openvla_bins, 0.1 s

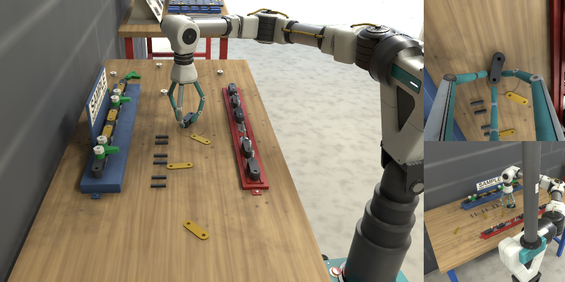R -89 -67 1311, -2 85 53, 76 36 -54, 40, tips 0 -26 200, 23 13 199, -23 13 199. Base. Camera 666, 3 -85 -53

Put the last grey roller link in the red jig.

128 129 129 128 128 128 58 128 128 128 128 128 128 128 128 128 128 128 128
